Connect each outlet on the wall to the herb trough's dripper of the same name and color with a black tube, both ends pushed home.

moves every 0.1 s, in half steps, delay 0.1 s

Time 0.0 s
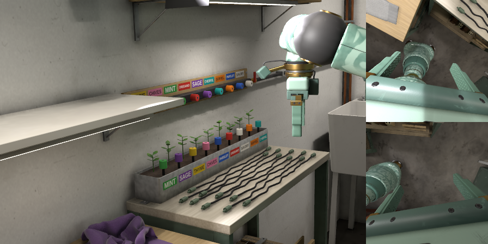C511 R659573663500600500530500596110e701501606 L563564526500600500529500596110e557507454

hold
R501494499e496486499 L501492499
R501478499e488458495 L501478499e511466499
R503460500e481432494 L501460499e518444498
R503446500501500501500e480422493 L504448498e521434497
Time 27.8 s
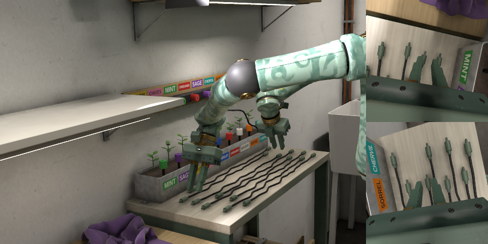C511 R583617683527589537581500442020e632535679 L500616571474589463419500559020e533532531

R500498500
hold
R500500500
hold
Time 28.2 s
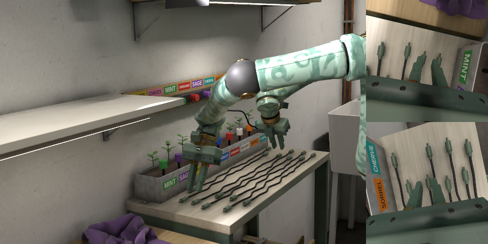C511 R583617683526589537581500442020e632535679 L499616571474589464419500559020e533532531

hold
R499512499500502500500 L504508496497504503500
R497526497500504500500 L505516494494508503500
R497532497500504500500 L507522493494510503500
R497526500 L507520493496508504500
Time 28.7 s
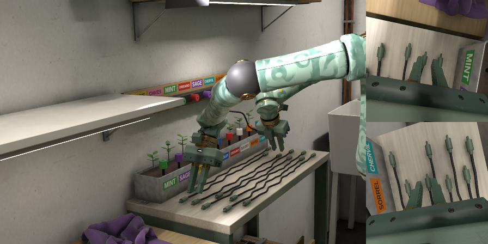C511 R583619683527589537581500441020e631537677 L500617571472588463420500560020e533533532

R497516503 L505518494497506503500
R493506505 L504514498499502501500
R493502505 L500514500
R494502503 L500514500
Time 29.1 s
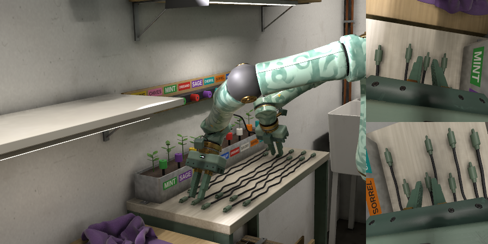C511 R582623683528589536580500440020e630540675 L501622570468587462423500564020e534535532

R499506501 L500516500
R500512500 L500516500
L501510499
hold
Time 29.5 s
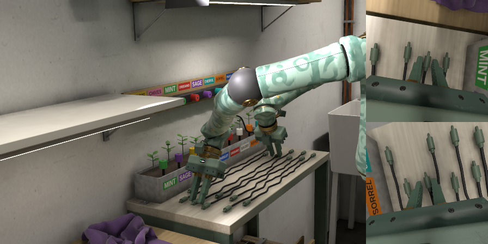C511 R581625684527589536580500440020e629541674 L501625570468587462423500564021e535537533

hold
R500502500500500500479 L501508499500500500480
hold
hold
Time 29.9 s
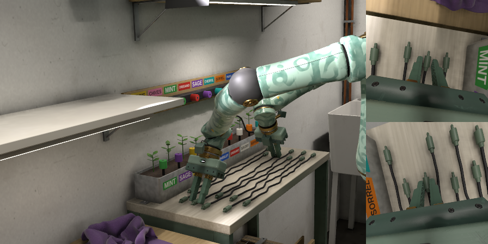C511 R582625684527589536580500440012e629541674 L501625569468587461423500564012e535537533

hold
hold
hold
R499456499496502507500 L499460501500506500500
R501414493491504513500e541450547 L503418497499512499500
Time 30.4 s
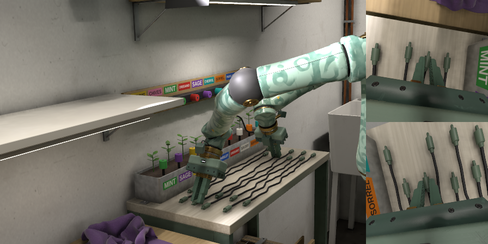C511 R582625684528589536580500440012e629541674 L501625569468586461423500564012e535537533

R516404477485506519500 L522402485499516499500
R539426457483508519500 L545422468497518500500
R552446439483508522500 L564442456497520500500
R559458429483510522500 L577456448496522499500
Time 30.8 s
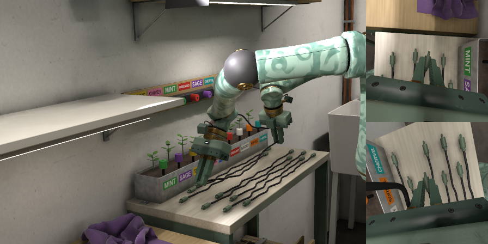C511 R583611681519594529578504438012e640532684 L504611568465587464429501571012e532524525

R564466420480510522500 L585464445494522497500
R561466418479510524500 L584464446494522497500e501472445
R547460421479508524500 L573458452497522497500e505470450
R530452425479508524500 L560452463497522497500e507466463
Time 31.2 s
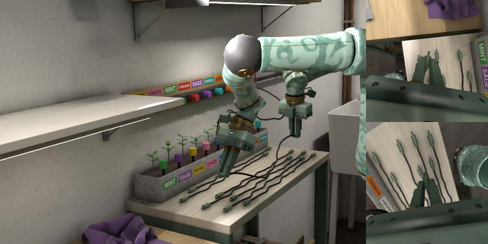C511 R596601664502599515572509431012e657532692 L521601557459586469443503582012e531516513

R509440427480510525500 L545440474496522499500
R495432431480510525500 L533432484496522499500
R478420435479508527500 L519424493496524499500
R466416439480508525500 L509420502496522499500
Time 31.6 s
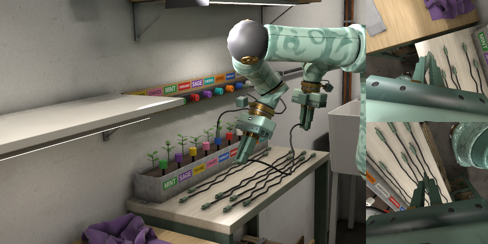C511 R600591651487599503567511426012e665532693 L531591551456586474456504589012e533508505

R452412443480508525500 L499416510496522499500
R441410446480508525500 L490416518496522499500
R434416448480508525500 L481422524496524499500
R427424450480508525500 L473432530496524499500
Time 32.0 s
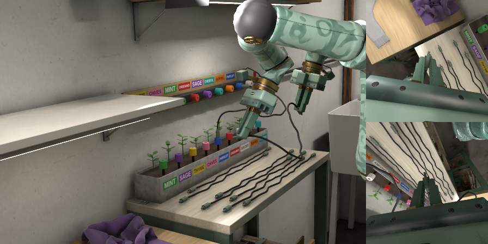C511 R590571638467594489559512420012e660530693 L532572553453586480473507596012e536497501

R418430453480510528500 L464442537497522500500
R413436456480510528500 L456450543497522500500
R403444458482508526500 L447458549497524500500
R400454461482508526500 L442468553499524499500
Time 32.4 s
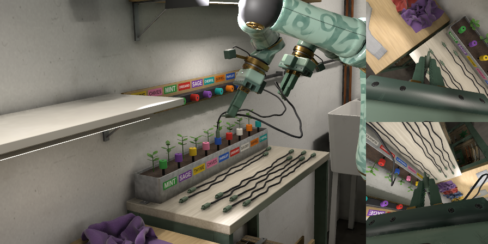C511 R576557629452585481552511415012e649530689 L526560559451586485487510599012e538490501

R395464464482508526500 L435478557499524499500
R395474470482508526500 L434486559499524499500
R400488477483508525500 L436490559497524500500
R407502484486508522500e463550461 L442492553497522500500
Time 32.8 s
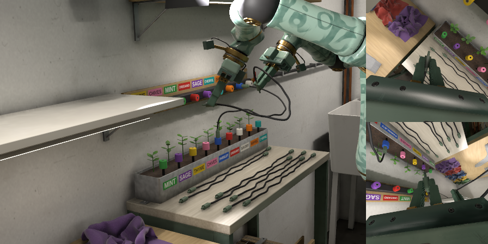C511 R555548621437573473546507411012e637534682 L513554571450586492505512599012e538489506

R419518491488506519500 L449496545497522500500
R428532497490506518500 L453500541499524499500
R438548503491506516500 L459502536500524500500
R445560510492504512500 L465506533500524500500
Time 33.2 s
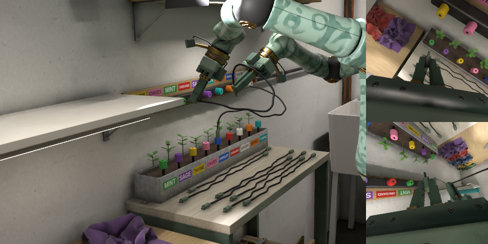C511 R534550618425558469540503408012e631544674 L500553582450587499523515596012e536490513

R453574517493502510500 L470508527497524500500
R457584521495502509500 L473510524497524500500
R463590523496504507500 L476512521497522500500
R464594524496504507500 L478512518499522499500
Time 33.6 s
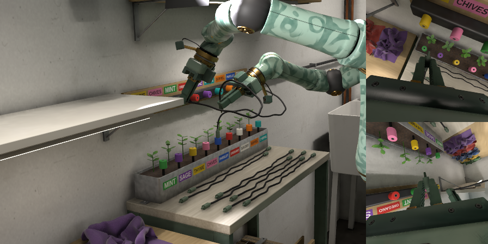C511 R523564621420551468538501407012e631555668 L493555588451587506539516590012e535493516

R466596526496502507500 L478512518499524499500
R469588523497502506500 L480512519499522499500
R482558516 L486506512497514500500
hold
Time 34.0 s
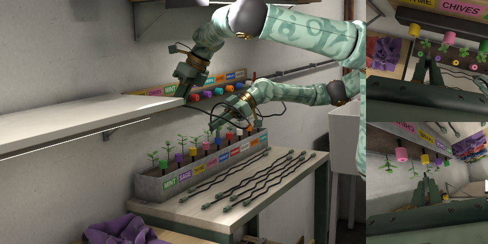C511 R516583626417546468536499407012e631563662 L488557592453588512554517583012e534496517

R503506503
R503502500
hold
L500500500
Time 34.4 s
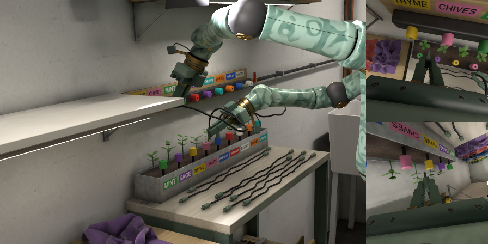C511 R515586627417546469535500406012e631564661 L487558593453588513556518581012e534497518

hold
hold
R501498499
hold
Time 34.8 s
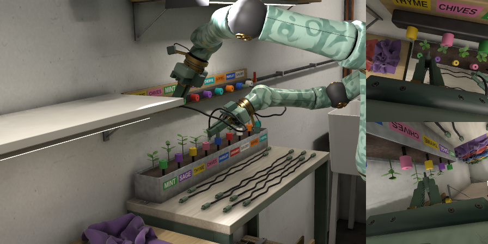C511 R515586627417546469535500406012e631564661 L487558593453588513556518581012e534497518

hold
R501500499
hold
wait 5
R494498519499500501500 L508502518
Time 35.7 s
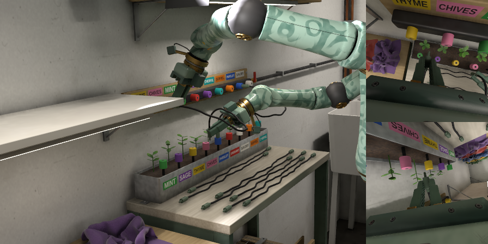C511 R515586627417546469535500406012e631564661 L487558593453588513556518581012e534497518

R488500537 L516506536
R487502545 L516506542
R488504537 L510504536
R494508519 L501502523
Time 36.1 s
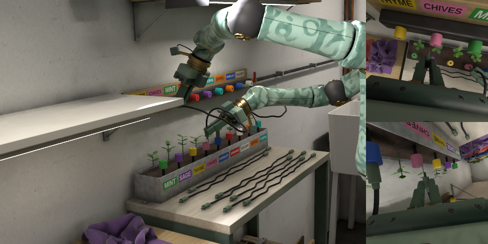C511 R513587633417545468535500406012e630562662 L490559600453588512556518581012e534497523

R499512504 L493500510503500500500
L493498505
R500504500
hold
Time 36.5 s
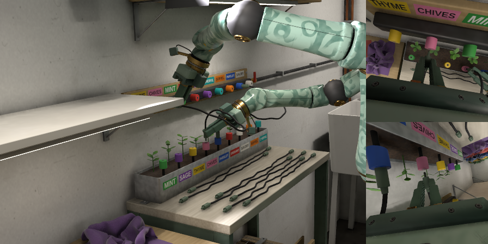C511 R512589635416545469535500406012e630562661 L489559602453587513555517581012e534498526

hold
hold
hold
R503506500 L494500503
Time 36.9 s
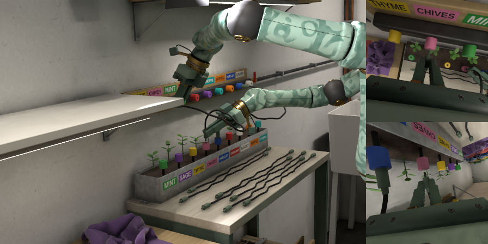C511 R512589635416545469535500406012e630562661 L489559602453587513556517581012e534498527

R503512500 L489500506
R503518500 L486500509
R501516499 L488500511
hold
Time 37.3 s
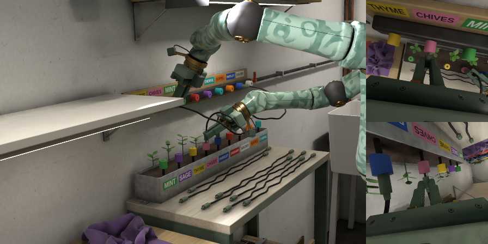C511 R512591635416545469535500406012e630563661 L487559603454588513555517581012e534498528

L490500508
hold
hold
R499520499500498494500 L483500509
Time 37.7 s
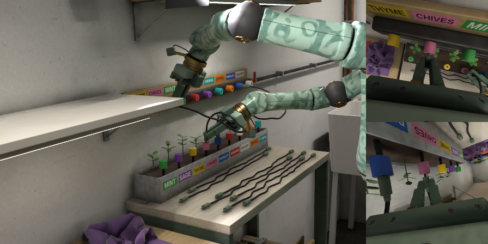C511 R512591635416544469535501406012e630563661 L487559603454588513555517582012e535498529

R499532499500498492500 L475500515502502504500
R499536499 L473500518503502506500
R497540497499500489500 L471500520505502507500
R497542497 L468500520506502508500
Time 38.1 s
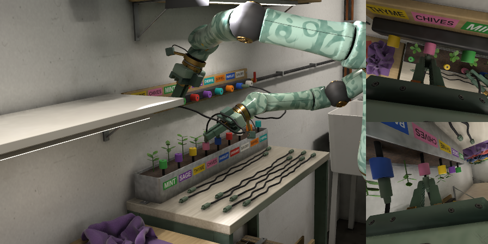C511 R512592635416544469535501406012e629563660 L486559603455588512555517581012e535499531

R497544497498498487500 L468500520
R499540499
hold
hold
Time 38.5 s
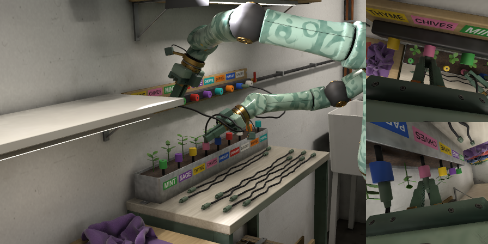C511 R512593635416545470534501406012e629563659 L485559604454588513555517582012e535500532

R499538499 L474502517
R499540499 L474502517505502507500
hold
R499538499 L475502515
R501518499500498494500 L488500508502500504500
R503500497499498499500 L501500499500500500500
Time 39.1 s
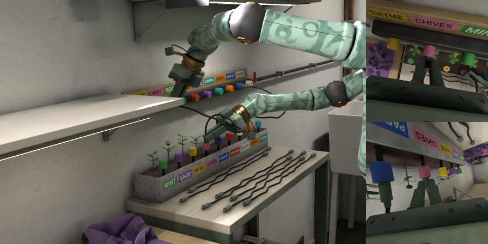C511 R512593635416545470534500406011e629563659 L485559604453587513555517581012e535500531

R503496497 L506500497499500499500
hold
hold
R503496500499500501517 L504500498500500500516
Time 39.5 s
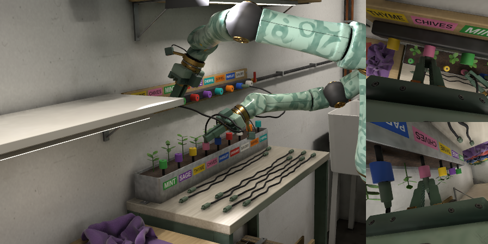C511 R512593635417546469535500406011e630563660 L485559604454588513556517581012e534498530

hold
hold
R501498499500498500500
hold
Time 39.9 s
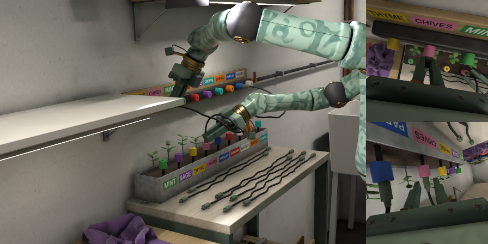C511 R512593635416545469535500406028e630564660 L485559604453587513556518581012e535498530

hold
hold
hold
R533472503501500499493 L521472489500496500494
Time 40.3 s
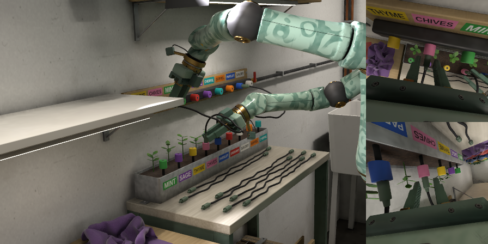C511 R512593635416545468535500406028e630563660 L486559604454588513555517581028e535498529

R562442502503500497492 L543448477503492500493
R572418489503498497500 L555450463504486501500
R559408470504498496500 L553472456504480501500
R547402456504498496500 L547490451504476501500
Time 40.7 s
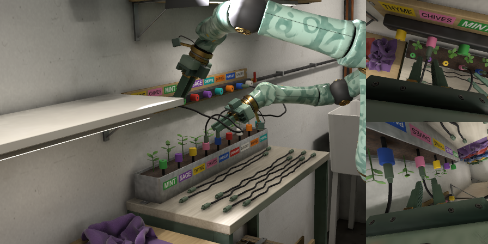C511 R520585635417546469535501406020e637562668 L491553601453587512552516584021e536493524

R544402454505498494500 L546496450506476500500
R549408458507496493500 L550498448506474500500
R553416465508496491500 L551498449506474500500
R561428474508496488500 L548500449504474501500
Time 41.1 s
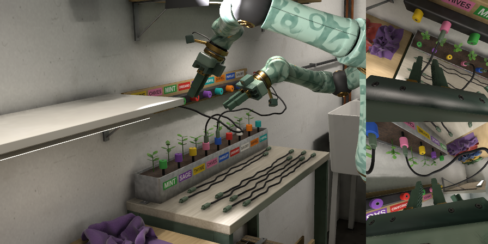C511 R531563626419551470537503407020e638554674 L502550590450586507536513593021e537489515

R567442485509496487500 L547504448504474501500
R576462499512496487500 L547504448506476500500e502504464
R585478510515494484500 L547504448506476500500
R597494523516492479500 L545506447506474500500
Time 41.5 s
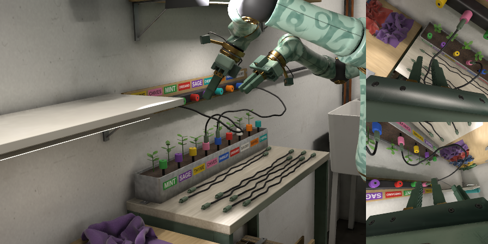C511 R545551623425559472540507408020e639544681 L512551579449586502519509598021e538488508

R604512534519492476500 L541510448504474501500
R608528544520492475500 L540518450504474501500
R606540547521492476500 L539528451506474500500
R600552547520492475500 L534540453507474501500
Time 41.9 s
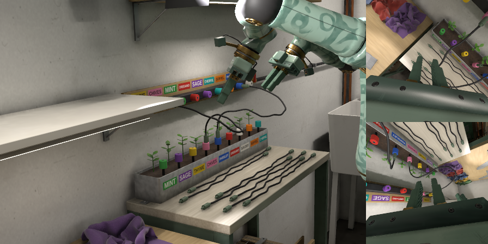C511 R565552629435573477546512412020e651535689 L521553569448585497501505600021e539489501

R594560548521492473500 L530550457507474501500
R586570548521492473500 L526562462506476500500
R579580550523490475500 L524572465506476500500
R573586547521492476500 L520582466504476501500
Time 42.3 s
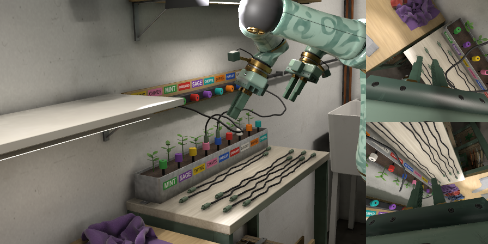C511 R584565639450585485553517417020e666532693 L527563560449586492482499598021e538494498

R568592547521492476500 L517590469506474503500
R558592547520492475500 L513592474507474501500
R548590549520492475500 L505592480506476500500
R534584549521492476500 L494584489506476500500
